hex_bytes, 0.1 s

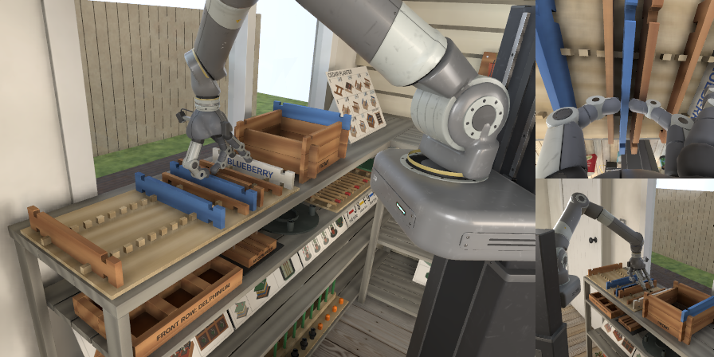R -127 385 922, 3 100 4, 58 -5 81, 11, tips 0 -18 158, 30 124 157, 0 16 160, -30 124 157. Base. Camera 448, 2 39 92, 100 -6 0

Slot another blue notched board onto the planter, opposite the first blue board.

8018018067F580A7FFECB800800800800800800800800800800800800800800800
